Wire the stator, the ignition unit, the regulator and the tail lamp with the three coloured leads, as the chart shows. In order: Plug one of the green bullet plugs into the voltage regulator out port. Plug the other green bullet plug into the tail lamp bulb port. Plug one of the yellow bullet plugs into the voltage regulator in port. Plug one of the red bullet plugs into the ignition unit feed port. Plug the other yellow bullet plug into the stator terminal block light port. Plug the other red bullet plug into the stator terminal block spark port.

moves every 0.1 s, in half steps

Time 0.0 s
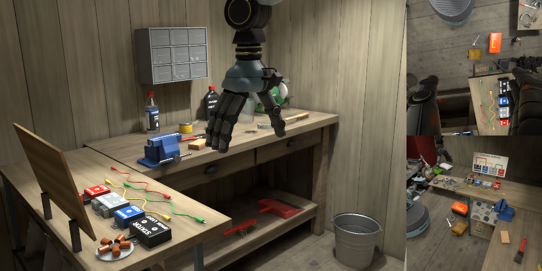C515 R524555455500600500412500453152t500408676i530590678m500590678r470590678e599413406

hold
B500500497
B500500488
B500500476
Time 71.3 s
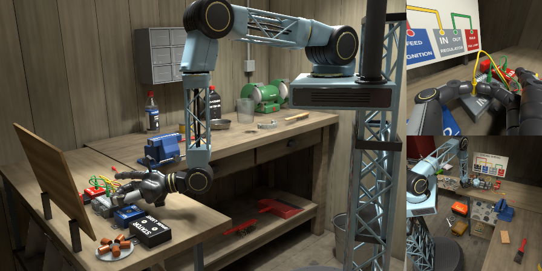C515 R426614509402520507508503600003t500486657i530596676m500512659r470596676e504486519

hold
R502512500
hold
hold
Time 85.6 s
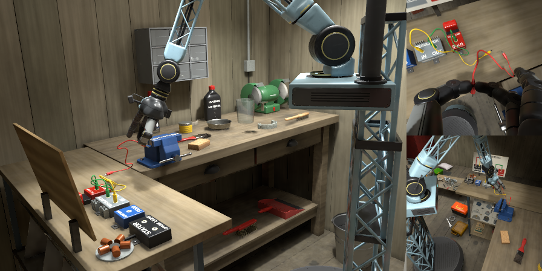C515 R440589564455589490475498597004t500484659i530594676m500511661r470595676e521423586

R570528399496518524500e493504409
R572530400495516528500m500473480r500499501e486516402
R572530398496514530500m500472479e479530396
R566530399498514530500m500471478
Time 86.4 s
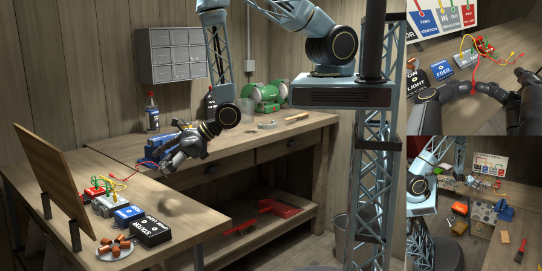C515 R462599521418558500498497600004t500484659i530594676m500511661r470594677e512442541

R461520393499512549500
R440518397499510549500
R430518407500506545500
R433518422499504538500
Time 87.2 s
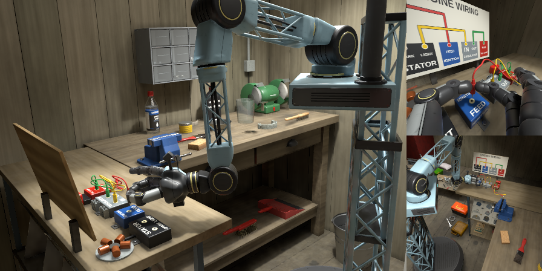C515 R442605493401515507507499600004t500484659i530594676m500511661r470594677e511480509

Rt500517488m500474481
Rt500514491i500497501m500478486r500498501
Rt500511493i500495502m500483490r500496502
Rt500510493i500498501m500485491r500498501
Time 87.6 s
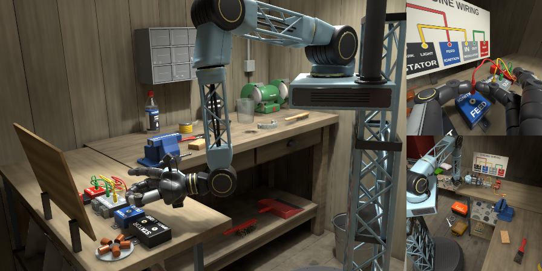C515 R442605492401514507507499600004t500484659i530591677m500511661r470591678e510481509

R500500500500500502500t500510494i500501500r500501500
Rr500502499
R500500500
Ri500502500r500502499
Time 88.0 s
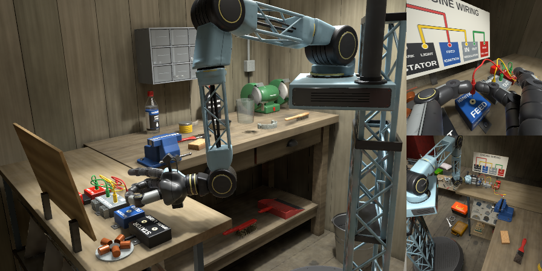C515 R442605492401513507507499600004t500484659i530593677m500511661r470593677e510482509

hold
hold
hold
R505498505
R511494508
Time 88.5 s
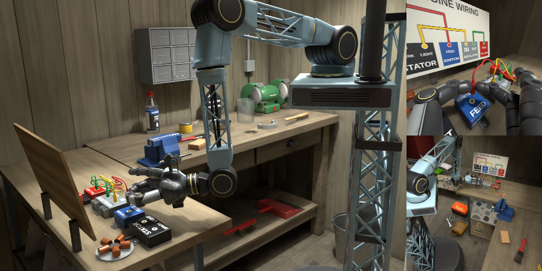C515 R442605493401514507507499600004t500484659i530595677m500511661r470594677e510482509

R524490515500500498500
R537488519499502496500
R557488523499504494500
R575490524498504491500t500511493i500500499m500484490
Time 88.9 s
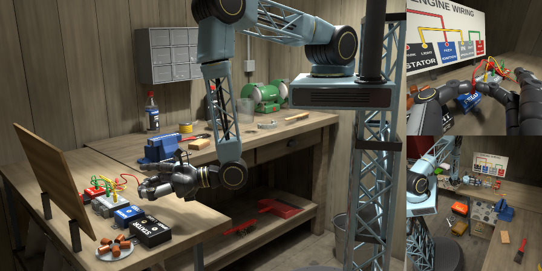C515 R452603497402518508508500600004t500484659i530594677m500511661r470594677e511477510

R591492523498506489500
R599492523498508487500t500512492m500481488e514470492
R608496523497510483500t500514490m500478485e516472491
R610498521497510483500t500516489m500476483
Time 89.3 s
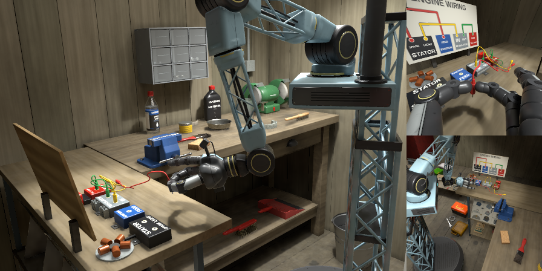C515 R475602502405529513513501599004t500484659i530594676m500511661r470594677e514471509

R612498521497510483500t500518488m500473481
R612498521497510483500t500519486m500471478
R610496521497510483500
R610498521497510481500
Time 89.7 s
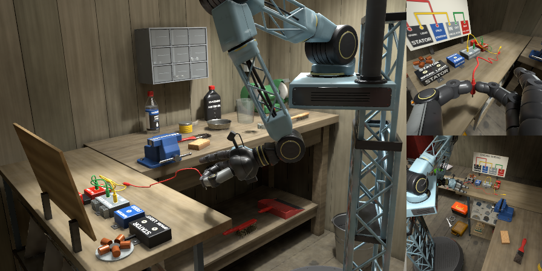C515 R499601507410541517520501598004t500484659i530594676m500511661r470594677e516467508

R606498520497510483500
R594498518499508485500
R566500515500506490500
R533500510499504494500
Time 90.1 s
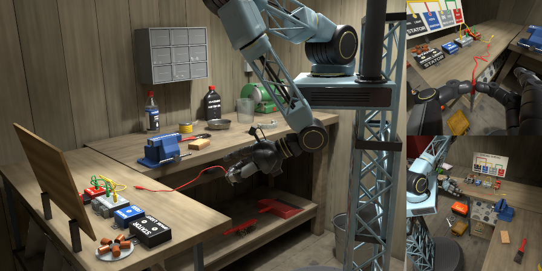C515 R516601511415549521524500597004t500484659i530594676m500511661r470594677e517467507

R491502504500502500500
R455502500501500506500t500518487i500499501m500473480
R423502496502496513500t500515490i500497502m500477485r500497501
R400502493503492517500t500512492i500494502m500482488r500495502
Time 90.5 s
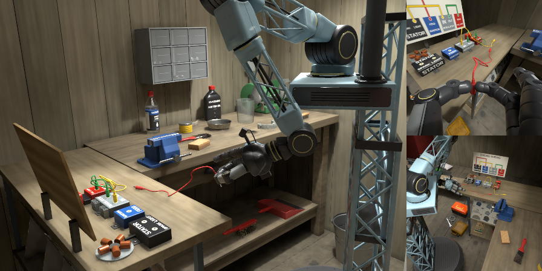C515 R504602510412544520522501597004t500484659i530593677m500511661r470593677e516467508

R390502491503492519500t500511493i500497501m500484490r500497501
R388502491503492519500t500512492i500501500m500481488r500501500e493512505
R388500489502492521500t500514490i500504499m500478485
R390500487502492521500t500516489m500476483r500503499
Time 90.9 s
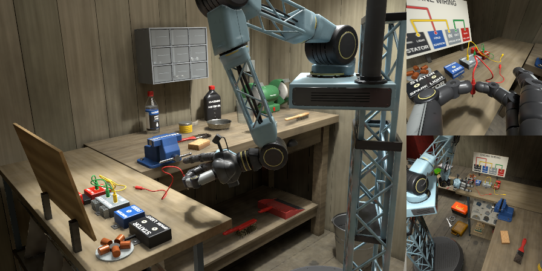C515 R480602508406530516517501599004t500484659i530593677m500511661r470593677e514470510

R393502484503492519500t500518488m500473481
R398504479501492516500t500519486i500501499m500471478
R406504470501492516500
R411504463503492517500
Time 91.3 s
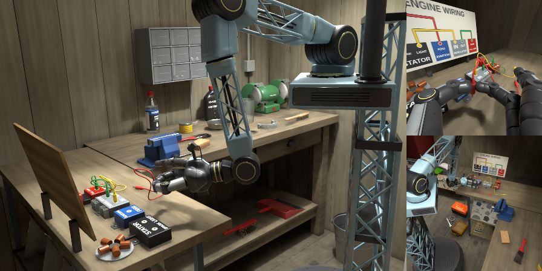C515 R458602502402517512512502599004t500484659i530594676m500511661r470594677e511476511

R422508461501492515500
R434508461502492513500e501534484
R451508466502494511500e503532482
R464508473500496508500e503526486
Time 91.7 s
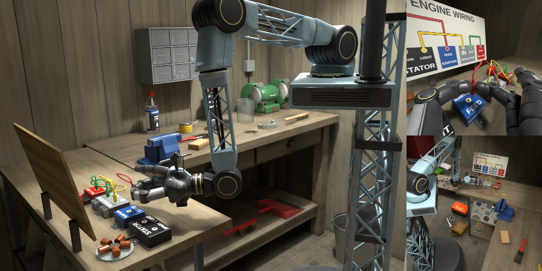C515 R444604494401508508508501600004t500484659i530594676m500511661r470594677e511483508

R481510484
R491506494500498502500t500518487m500473480
R498502498t500516489i500499501m500475483
Rt500513491i500496502m500480487r500496501
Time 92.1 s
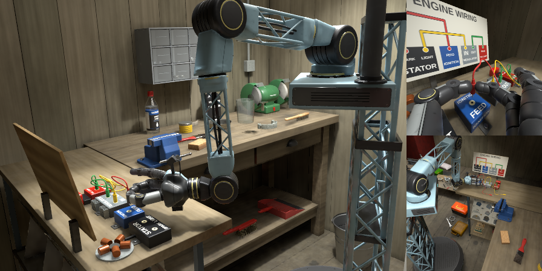C515 R442605493400506507507501600004t500484659i530594677m500511661r470594677e511486506

R500500500t500510494m500485491
Ri500499500r500499500
Ri500501499r500502499
hold
Ri500502499r500503499
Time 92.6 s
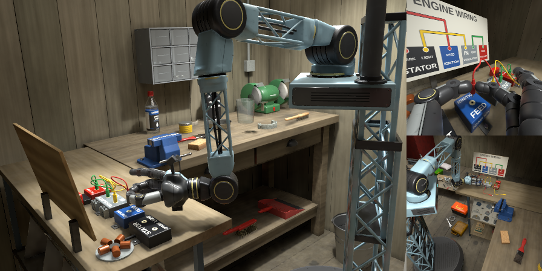C515 R442605493400506507507501600004t500484659i530593677m500511661r470593677e511486506

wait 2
R502502500
R502504500
R504506501500500502500
R506508501501500504500
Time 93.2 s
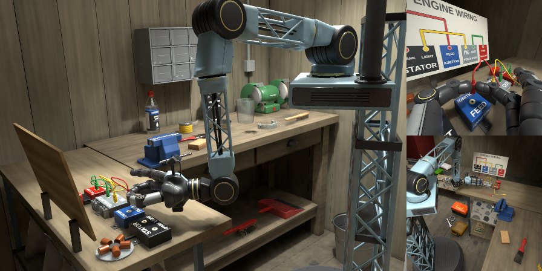C515 R443606493400506507507502600004t500484659i530593677m500511661r470594676e511487506

R506508501501500504500
R506508499
R504508501500500502500
R500508502
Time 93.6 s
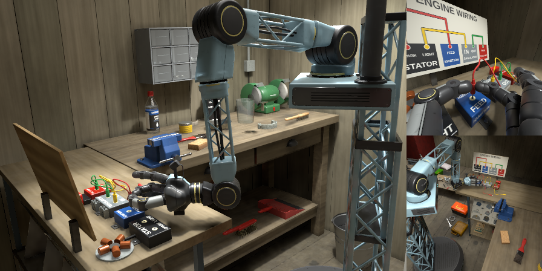C515 R444608493400504507507501600004t500484659i530593677m500511661r470594676e511491505

R496508501
R494506501
R492506500
R492506500
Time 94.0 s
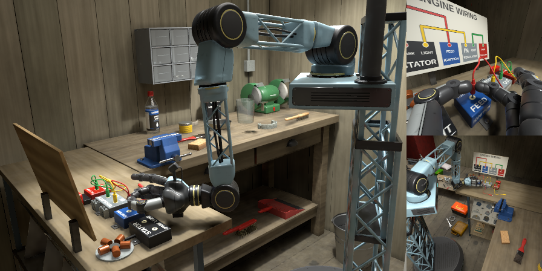C515 R442610493400503507507501600004t500484659i530593677m500511661r470594676e511493505

R496508501
R500508502
R502510500
R502508500
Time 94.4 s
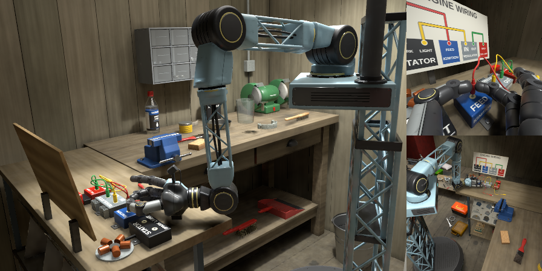C515 R442611493400503507507501600004t500484659i530593677m500511661r470594676e510494505

R502508500t500511493i500501500m500484490r500501500
Rt500513492m500481488
Rt500514490i500501500m500478485
Rt500516489m500476483
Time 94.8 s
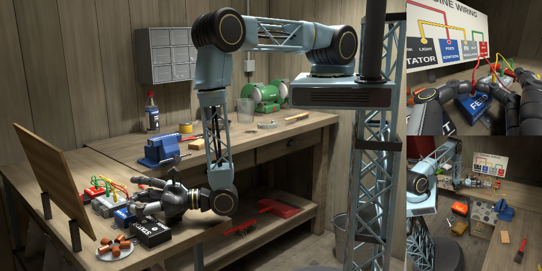C515 R442612493400503507507501600004t500484659i530595676m500511661r470595676e510495505

Rt500518488m500473481
Rt500509494m500485491
R502502500t500499500m500499500
R502502500500500498500m500501500
R500500500500500492500t500499500
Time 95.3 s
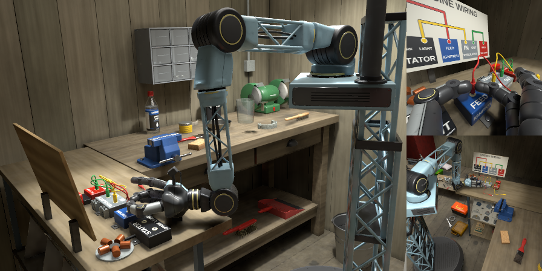C515 R442613493400504507507501600004t500483659i530595676m500511661r470595676e510495505

R496496501499500485500t500499500m500502500
R494498501499500484500t500498500m500502500
R494500499499500484500t500495500i500504498m500506500r500504498
R494502497499500484500i500516491m500506500r500516491
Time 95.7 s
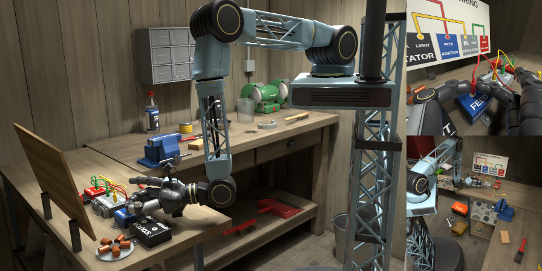C515 R441613493401515507507501600009t500481659i530595676m500514661r470596676e509488509

R494500499498500487500t500498499i500517491m500505499r500517491
Ri500516490m500502499r500516490
Ri500515489r500513490
Rt500501500i500512491r500510492
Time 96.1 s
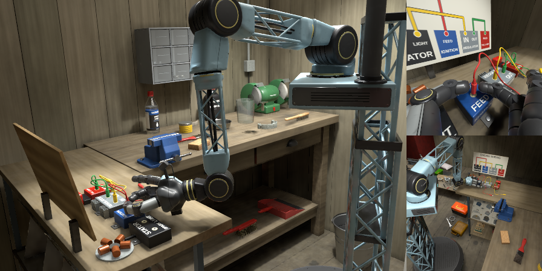C515 R440613492402520507507501600016t500479658i530616664m500518660r470616664e508485510

Ri500508493r500508493
Rt500504500i500504496m500496500r500505496
R500502502t500505500i500502498m500495500
Rm500495500
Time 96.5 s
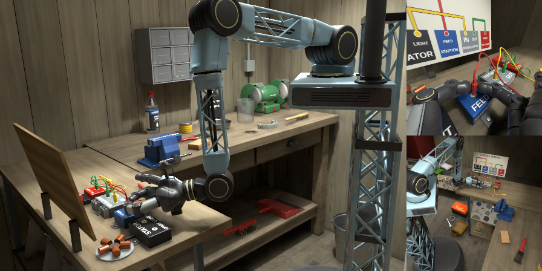C515 R440613493402520507507501600010t500482658i530624657m500515660r470625657e508485510

Rt500504500m500495500
Rt500502498i500499501m500495497
Rt500508494i500494505m500484490r500497503
R500502500t500515490i500493506m500475482r500493506
